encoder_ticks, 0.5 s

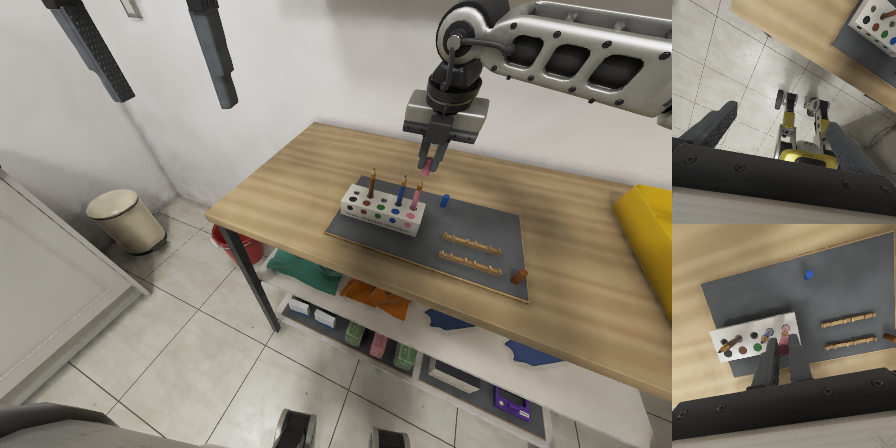R joints 100 23 -91 80 -93 91 -107, 538 -100 172, 20 -6 -98, -27 -96 0, 13. L joints 140 50 -104 104 -53 106 -124, 354 220 339, 0 0 -100, 0 -100 0, 110. Torso joints 407. Base. Camera 119 12 421, 68 11 -73, 16 -99 0
3185,2310,1016,2964,991,3087,826,13,3639,2615,865,3233,1445,3254,635,110,407,0,0,2048

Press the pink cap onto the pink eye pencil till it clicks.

3165,2312,1005,2974,974,3067,836,0,3639,2615,865,3233,1445,3254,635,110,407,0,0,2048
